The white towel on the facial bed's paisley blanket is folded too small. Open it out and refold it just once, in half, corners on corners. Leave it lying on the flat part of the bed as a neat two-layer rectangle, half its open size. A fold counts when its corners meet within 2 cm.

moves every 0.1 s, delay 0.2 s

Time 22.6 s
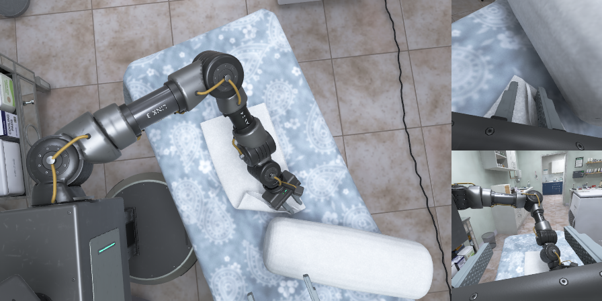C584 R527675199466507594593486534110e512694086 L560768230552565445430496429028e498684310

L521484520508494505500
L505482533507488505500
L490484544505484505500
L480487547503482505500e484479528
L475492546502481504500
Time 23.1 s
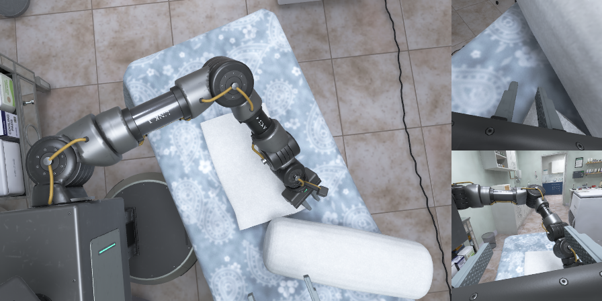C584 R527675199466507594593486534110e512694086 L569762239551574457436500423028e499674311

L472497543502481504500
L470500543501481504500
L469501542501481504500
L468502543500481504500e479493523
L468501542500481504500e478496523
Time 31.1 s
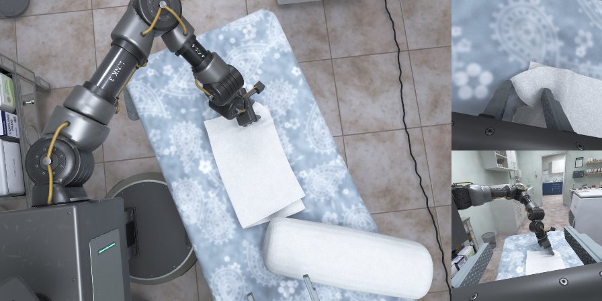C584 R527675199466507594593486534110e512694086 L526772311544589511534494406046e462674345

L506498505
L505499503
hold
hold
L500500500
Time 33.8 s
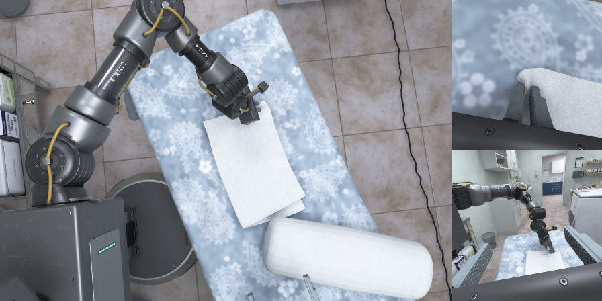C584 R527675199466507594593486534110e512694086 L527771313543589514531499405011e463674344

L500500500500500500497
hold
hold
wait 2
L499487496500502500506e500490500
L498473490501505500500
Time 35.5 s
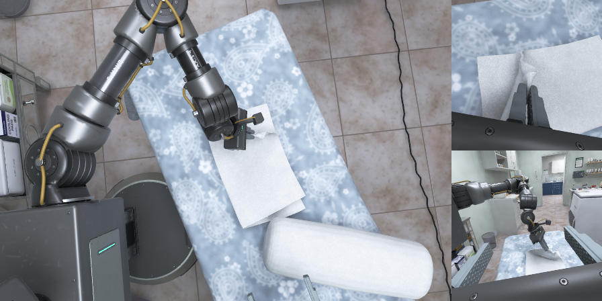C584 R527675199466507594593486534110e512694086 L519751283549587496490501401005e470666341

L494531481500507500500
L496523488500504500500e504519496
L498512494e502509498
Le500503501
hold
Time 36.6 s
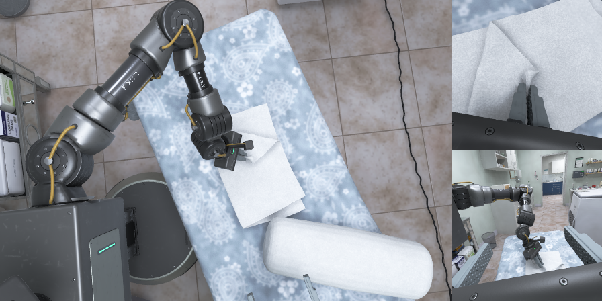C584 R527675199466507594593486534110e512694086 L516767272548587488477500403005e473678338

hold
hold
hold
hold
L501501498
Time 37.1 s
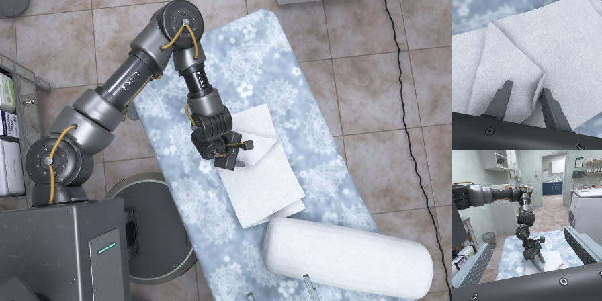C584 R527675199466507594593486534110e512694086 L516767272548587488477500403044e473678338

L503503494
L507503485
L512502474
L515498468
L517492469e535491466
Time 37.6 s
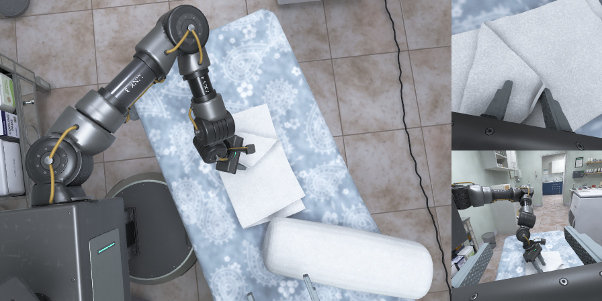C584 R527675200466507594593486534110e512694086 L518768266548587488477500403044e480679332

L515484483500497500500e526481476
L512477504500493500500
L507479527500488500500
L502489546500485500500
L498499557500483500500
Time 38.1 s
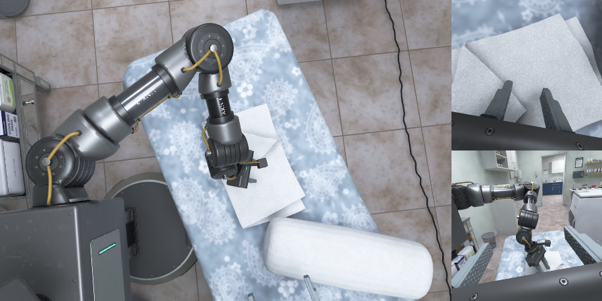C584 R527675199466507594593486534110e512694086 L525760263549587493485500401044e489670325

L497501561500482500500e466496531
L497501560500482500500e466496528
L497501559500481500500e467497525
L496506553501483500500e471503520
L496513545501486500500e477507515
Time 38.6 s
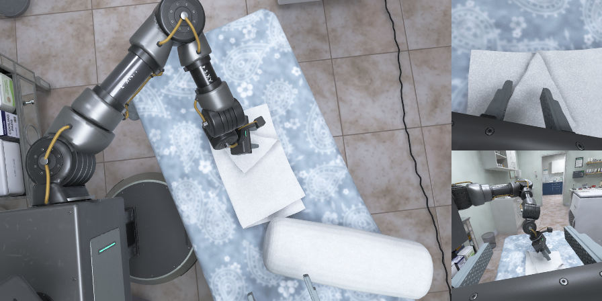C584 R527675199466507594593486534110e512694086 L524760292549587508517499401044e472669339

L495522534500490500500e481513510
L495527523500494500500e487515507
L497524513500497500500e493513503
L498516505
L499507500
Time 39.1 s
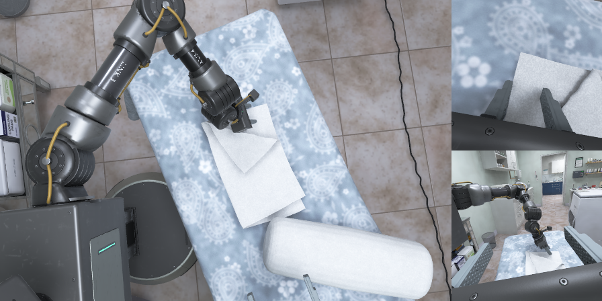C584 R527675199466507594593486534110e512694086 L522770308547587516532500405044e463674344

L500503499
hold
L500500500
hold
L500500500500500500460
L500501500500500500460
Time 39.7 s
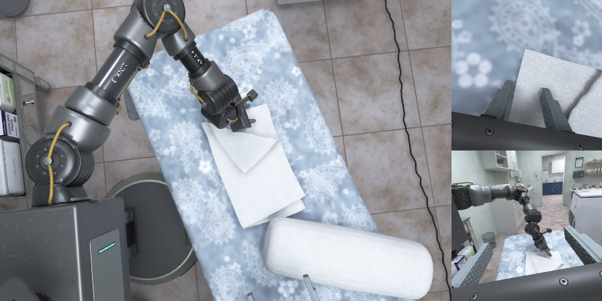C584 R527675199466507594593486534110e512694086 L522772308547587516533500405044e463676344

L500502500501500500460
hold
hold
L499501502500499500500
hold
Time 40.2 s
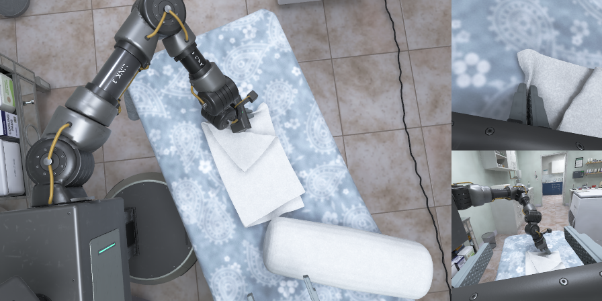C584 R527675199466507594593486534110e512694086 L522772308547587516532500405004e463676344

hold
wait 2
L500500506
L501498512500501500500
L503497519500502500500
L505497524501502500500
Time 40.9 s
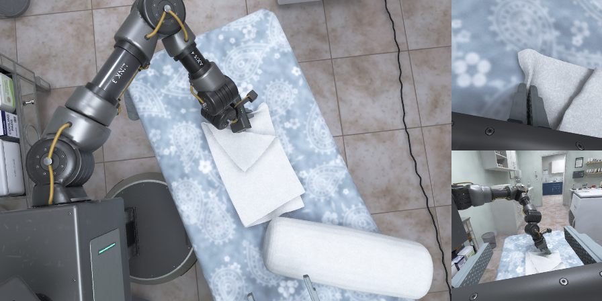C584 R527675199466507594593486534110e512694086 L522772309547587516533500406004e461676345

L506498528501502499500
L507499532501502499500
L506499534500503499500
L506499534500503498500
L506500534e484498506
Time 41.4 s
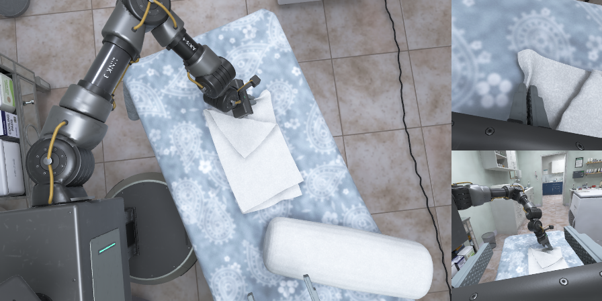C584 R527675199466507594593486534110e512694086 L525771322548586515529500404004e452675350

L507500533501502498500e489497504
L506499527501502499500
L504500520501502499500
L502499510
L500500504
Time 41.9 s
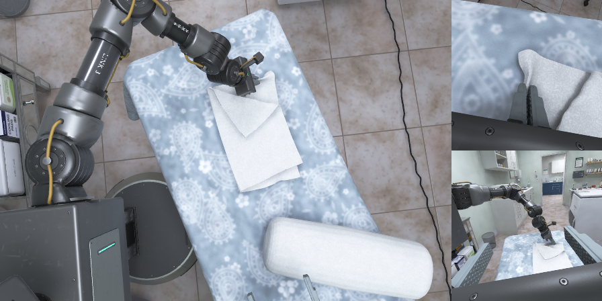C584 R527675199466507594593486534110e512694086 L528771338551585513525500403004e446674352

hold
hold
hold
R500506507498504501460 L500497500500500500536
R501512515495508502460 L500493500
R501519522492512502460 L500491500
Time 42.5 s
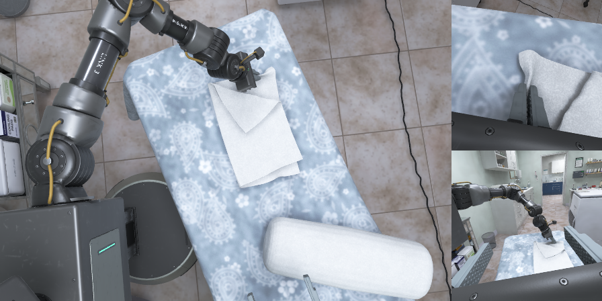C584 R527675199467507594593486534110e512694086 L528771339551585513525500403004e446674352

R502522526490514502460 L500491500
R502524529489515503460 L500491500
R502524529489516503460 L499489498500501500500
R502524529490516503500 L497484489500504501500
R502525529490516503500 L493479478499507502500
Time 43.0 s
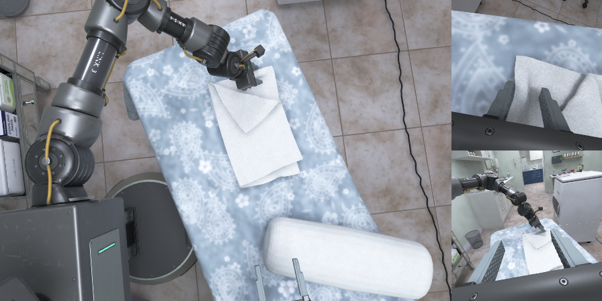C584 R528686212487521597599494514057e514696093 L528767339552585513525500403040e444672352

R502524529489516503500 L491483465499511502500
R503524528489516503500 L489492457500513502500
R504525528489516503500 L487500451500514501500e507499497
R505526528489516503500 L486502448500514501500e511499498
R507528528490515503500 L486502446500514501500e515501496
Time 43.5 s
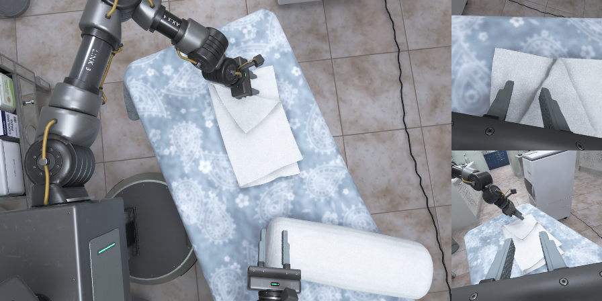C584 R529698227512539591599500487038e520695108 L524760324551586505509500400040e443670353

R510531528491514503500 L486502447500514501500e518501495
R514536528492512503500 L489502456499512501500
R518540529492510503500 L492502469499509501500
R521544530493510504500 L495501483500505500500
R522544530494510504500 L498500494
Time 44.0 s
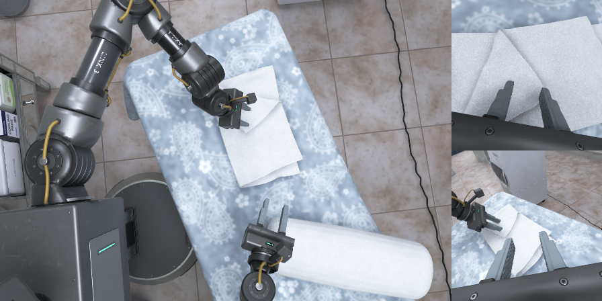C584 R535714241530553579593501464038e523696129 L517761300549587493486500401040e451671350

R523544528494510503500
R523544528494510503500
R523544528494510503500
R523544528494510503500
R524544528494510503500
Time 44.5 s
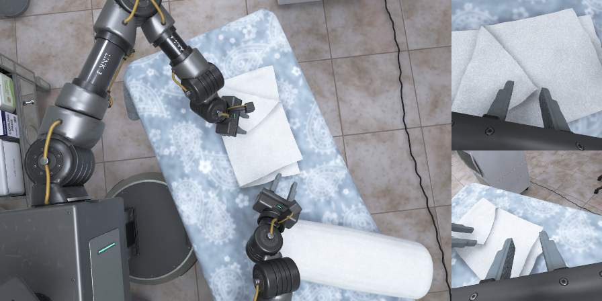C584 R546737256539564567586502448038e519702149 L517761297549587492483500401040e451671350

R523542527494509503500
R519535522495507503500
R513525516496506502500
R507514508
hold
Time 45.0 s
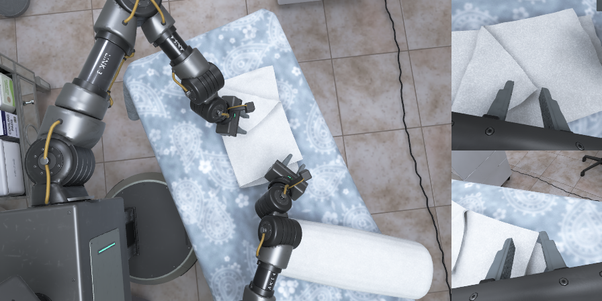C584 R557757269544572553577500436038e512702171 L517761297549587492483500401040e451671350

hold
hold
R501500500
hold
hold
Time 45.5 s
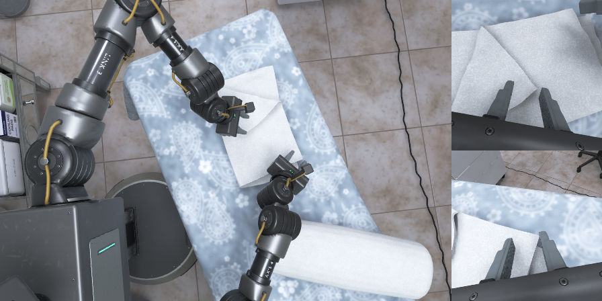C584 R558759271545573551576500435038e511702173 L517761297549587492483500401040e451671350

R501506501500500501500 L502504499500500500504
R503514502499500501500 L505509498
R505522504498500502500 L508514497
R506523504498500502500 L509516497
R504520503 L506515498
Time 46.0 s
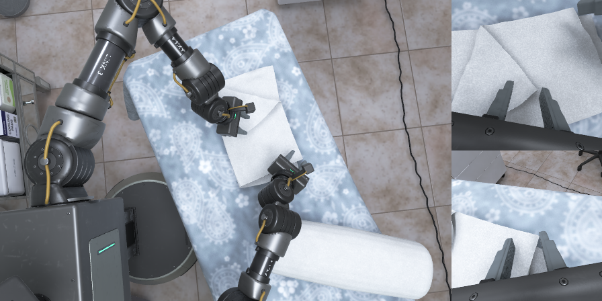C584 R559763271544574551576500435038e508703177 L518763296549587492483500401044e454672349

R501514501 L502512499
R499509500 L500508499
R499506499 L500506500
R500504499
hold
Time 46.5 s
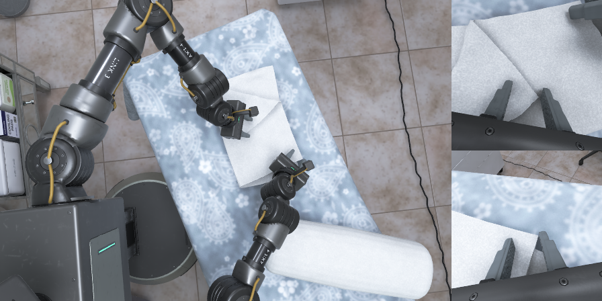C584 R560771272543575550576500434038e505704181 L520770296549587492483500401044e456676348

hold
hold
R500501499499500500462 L500501500500500500490
L500501500500500500490
L500501500500500500490
L500500499500500500490
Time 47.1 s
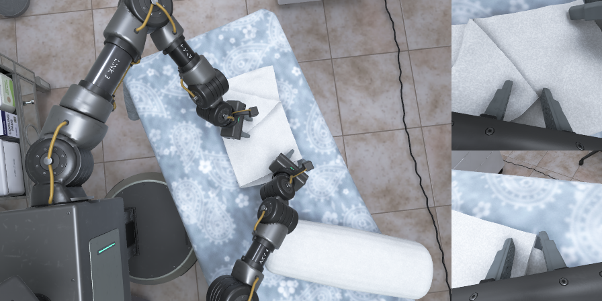C584 R560771273543575550576500435033e505704182 L520770296550586492483500401036e456676348

L500500499500500501490
L500500499499500501490
hold
hold
L500501500500500500490
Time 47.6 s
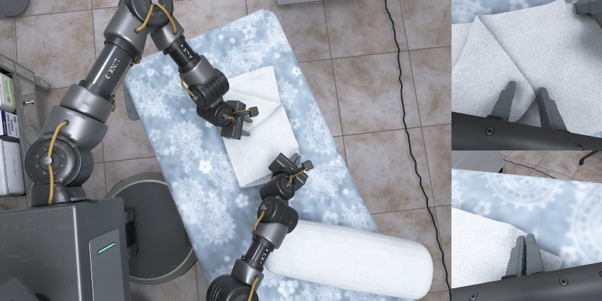C584 R560771273543575550576500435003e505704182 L520770296549587491483500401027e456676348

L500501500500500500490
L500501499500500500490
L500500499500500500493
L500500499500500500493
L501500499500500500493
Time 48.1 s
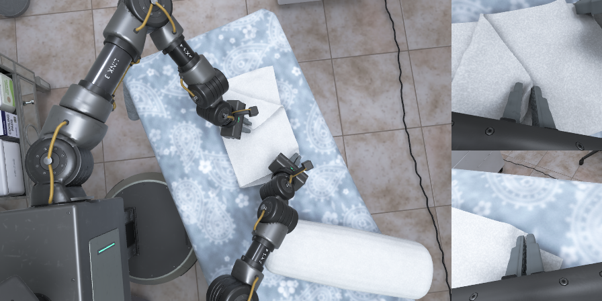C584 R560771273543575550576500435003e505704182 L520770296549587492483500401015e456676348

L500500499500500500495
hold
hold
L501501500
hold
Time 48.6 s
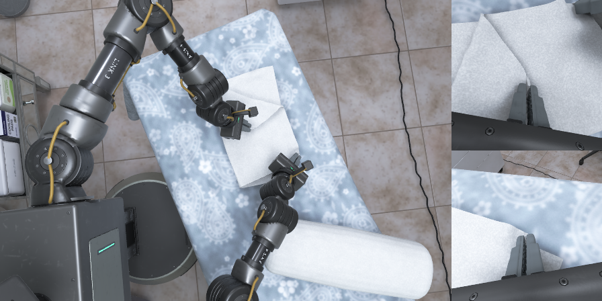C584 R560771273543575550576500435003e505704182 L520770296549587492483500401005e456676348

L500500500500500500490
hold
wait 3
R494490496500498500500 L495491506500502501500
R486477492499496500500 L488481514500504501500
R478464489499493501500 L480469522500505502500
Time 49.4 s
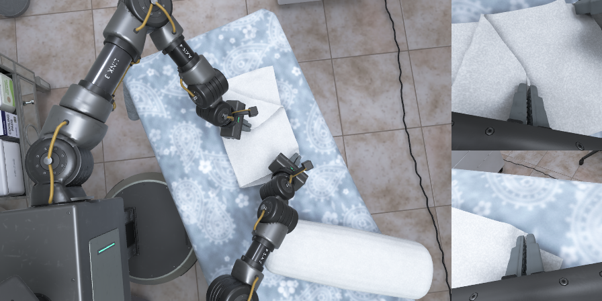C584 R560771273543575550576500435003e506704180 L520770296549587492483500401004e455675348

R472457488499492501500 L475463525500506502500
R467456487499490501500 L472463527501507502500
R463460486499489501500 L471468527501508502500
R459466485500486501500 L471472525501508502500
R455470484500484500500 L470476523500508502500
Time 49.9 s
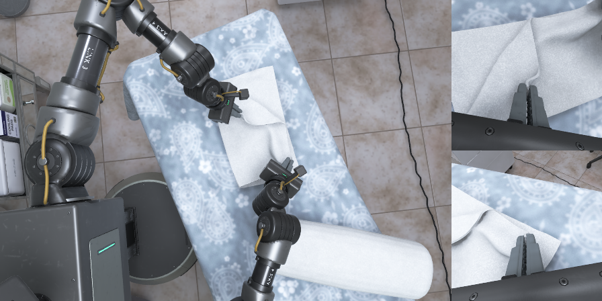C584 R547753267536576554584500445003e515700165 L508754308546588487473500404004e431669355

R452475484500483500500 L469479521500508502500
R450477484499483501500 L467481521501508501500
R449478484499482501500 L466483521501508501500e455512495
R449480484499482500500e507490490 L466485519501508502500e460514494
R449487484499482500500e507488490 L466490514501509502500e464514493
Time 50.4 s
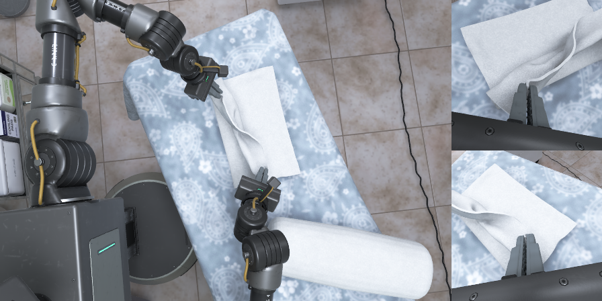C584 R523739259520576561595500469003e519698156 L492742319542589482460500408004e405671355

R448495484499482501500e504492493 L464495510501510502500e466512491
R448505485498482501500e503495494 L463502505501511502500
R448513486498482501500e501498497 L461507501501512502500
R448519486498482500500e499505499 L459512497501513501500e468500488
R447522485498482500500 L459515495501513501500
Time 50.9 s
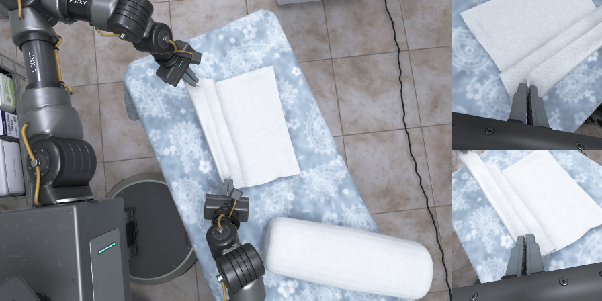C584 R498736251501577563600499499003e521694153 L474740325536590477446500416004e388678351

R449524485497482500500 L460517495501513502500
R452526486497482500500 L462519495501512502500
R457530487496483500500 L464524496502512502500e477504488
R462532487496484499500 L466530497502512502500e481507489
R467536488495485498500 L468535498503512502500
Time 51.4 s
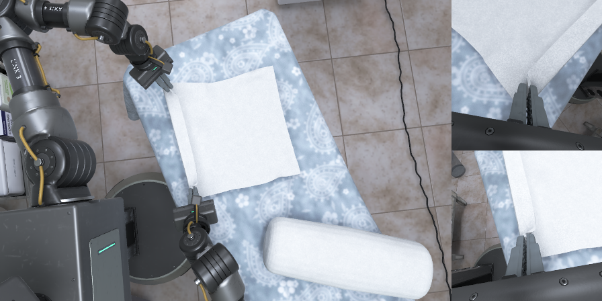C584 R473748245483579559596499528003e518704155 L454748322529591470429499430004e373678344

R471538488495486498500 L471537498503512502500
R476537489495487498500 L475536499503510501500
R482532490495489498500 L480532500503508501500e496508496
R487525492496492499500 L486525501502506501500e499508498
R491518493497495499500 L491517503502505500500e502504500
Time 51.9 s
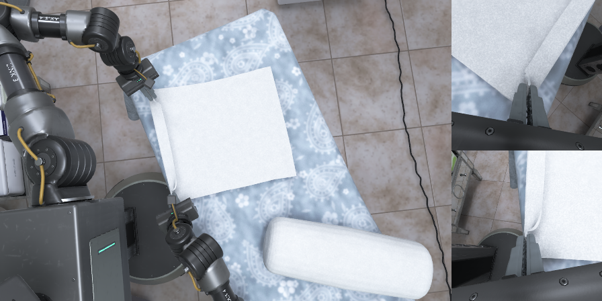C584 R458765241473583549587499550003e511714157 L440765319521592467417499444004e368681341

R496510494 L495508504
hold
L499501504
L499501504
hold
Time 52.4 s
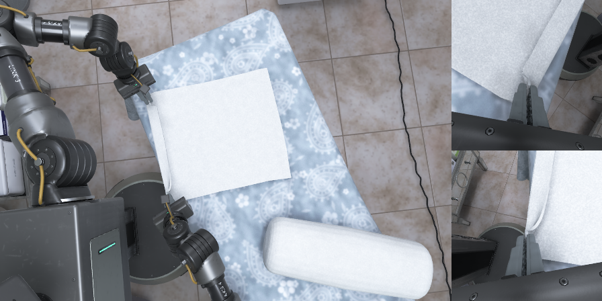C584 R454771240471584546584499554003e510717157 L437771318520592466414500449004e367682340

R503497497 L501496503
R505489500498502500500 L505489501502499501500
R511479503499505500500 L511478500502497501500
R517469505501509501500 L519468501501494500500e507494505
R525461506502512501500 L525460503500492500500e510493507
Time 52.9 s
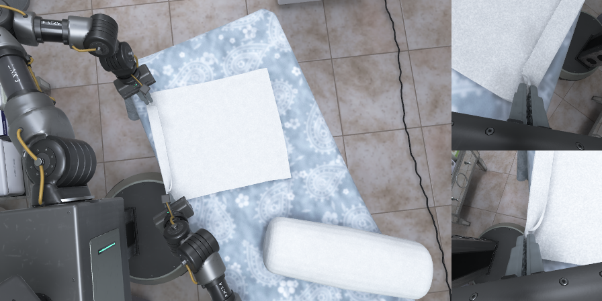C584 R455768240472584547585500552003e511714159 L438768318520592467415500448004e368681341

R531457506503514502500 L532456505499491499500e515491510
R536458507503516501500 L536458507498491499500e522492513
R539464508503517501500 L540464509498490498500e526488515
R542470509502518500500 L543470511498490498500e530485516
R545474509502519500500 L545474511498491498500
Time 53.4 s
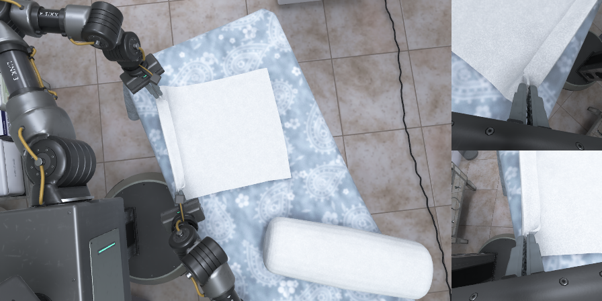C584 R470748244482581556595500531003e518701156 L453748320526591468423500437004e376676346

R547475510502520500500 L548475510498491497500
R547478510502519500500 L548478510498490497500
R547483510502519500500 L548483511499490498500
R546491509502519500500 L546491510499491498500
R544501508501519500500 L544500510499493498500
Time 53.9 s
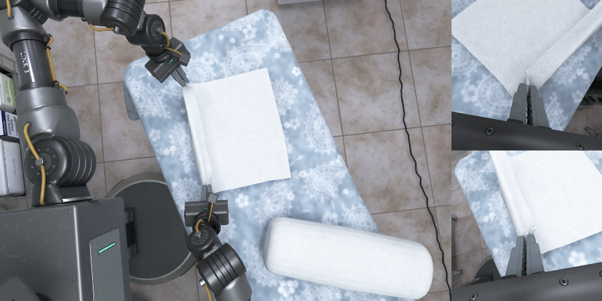C584 R493736249501579562600500499003e522691154 L476736325534589469434499425004e393671353

R542509508500519500500 L542508509499493498500
R540515508499520499500 L541514509499493497500
R540518508499520499500 L541518509499494497500
R539520508499519500500 L539520510499494498500
R538523507499519500500 L538523509499494498500
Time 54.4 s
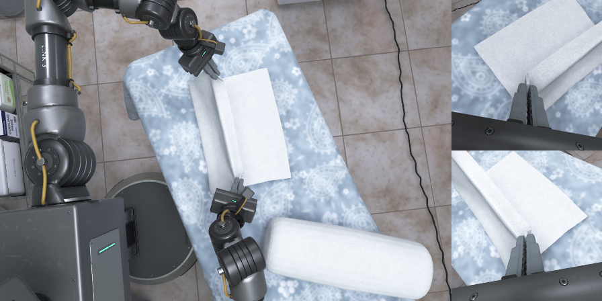C584 R515739254521578558594500466003e521691157 L498739330540587472443499418004e411669356

R536525506500517500500 L536525509500494498500
R532527507500515500500 L533527508500496498500
R531529506499514500500 L531528508500496498500
R529531506499514500500 L529530508e532504496
R526529505500512500500 L526528507500497499500
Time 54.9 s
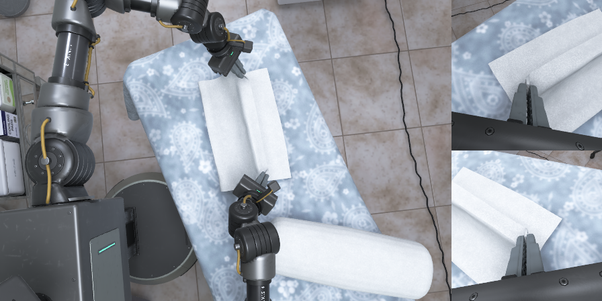C584 R535752258537580548579501438003e518696162 L518752335545585474451499413004e428671355

R520523504500509500500 L521521506
R512514502500506499500 L511514503500498500500
L504506501
hold
R499500500 L499499500501499499500
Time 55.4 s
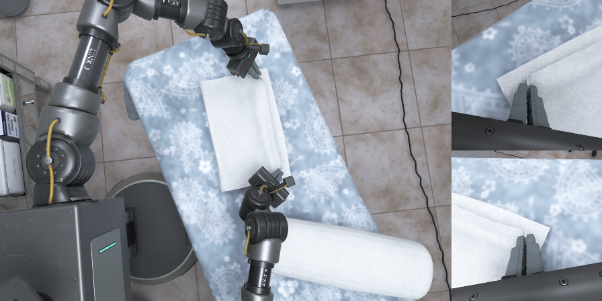C584 R544762259544580542569500428003e515700167 L527762337546585475453499412004e439673354

hold
R500500500
hold
hold
hold
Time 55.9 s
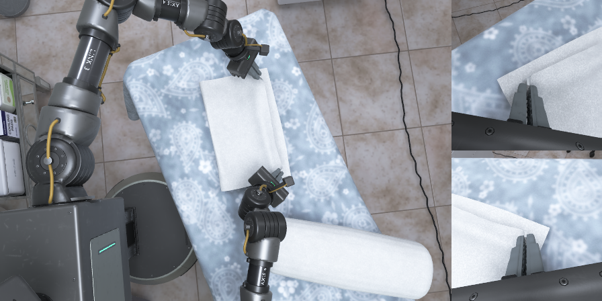C584 R544762259544580542569500428003e515700167 L527762337547585476454500411004e439673354

R500499500
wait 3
R504502500500502500500 L504502501
R508504500 L508504503499500500500
R512507501500503500500 L511507504499501499500
R513510501500503500500 L512509504
R509512500 L508512503500501499500
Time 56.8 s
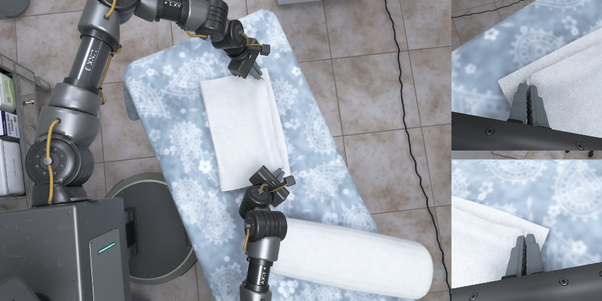C584 R546763260545580541568500426003e514700168 L529763338547584475453499411004e442674353

R505512499 L504513502
R503511499 L502511501
R501508499 L501508501
R500504499
hold
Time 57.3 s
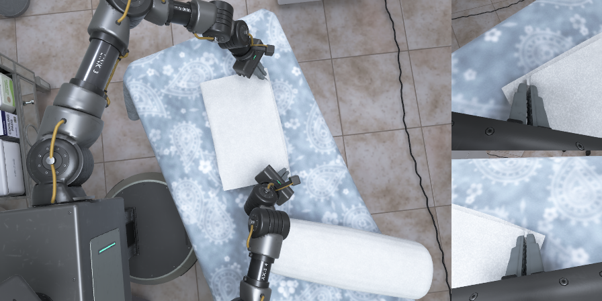C584 R549769260545580540566500425003e513702169 L532769339548584473452500412004e446677352

L500500500
hold
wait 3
R501501499
hold
hold
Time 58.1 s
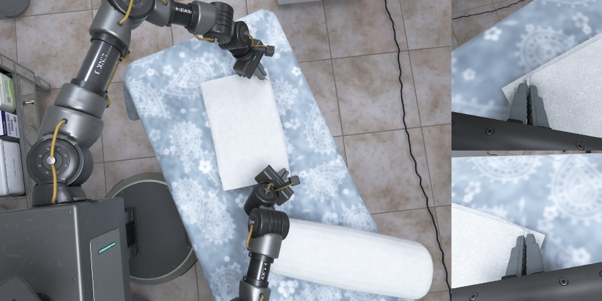C584 R549769260545580540566500425003e513702169 L532770339548584474452500412004e446677351

hold
R501499499500500500540 L501499500500500500540
R502498500500500500540 L502499501500500500540
R502498500500500500540 L502498501500500500540
R500497500500500500540 L500497500500500500540
R499495500500500500535 L500495499500500500537
